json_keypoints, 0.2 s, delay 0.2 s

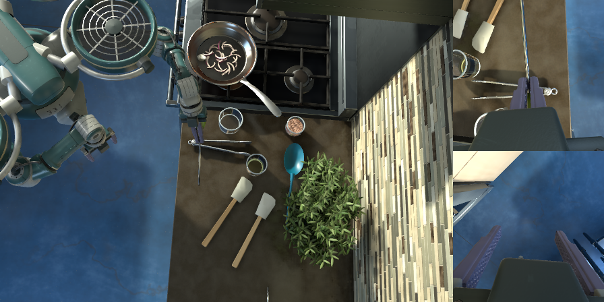R 294 23 158, 0 0 -100, 0 -100 0, 80. L 463 289 128, 45 -15 -88, -65 -73 -20, 4. Camera 796 -48 1703, -15 23 -96, 66 74 8
{"right": {"points": [294.4, 22.5, 278.2, 294.3, 72.6, 158.2, 294.3, -27.4, 158.1]}, "left": {"points": [409.1, 307.1, 234.0, 454.8, 279.7, 125.8, 470.7, 297.5, 130.8]}}

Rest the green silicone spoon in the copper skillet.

{"right": {"points": [294.3, 22.7, 278.1, 294.3, 72.7, 158.1, 294.4, -27.3, 158.1]}, "left": {"points": [355.7, 394.1, 253.3, 404.7, 366.8, 146.7, 417.6, 381.8, 150.7]}}
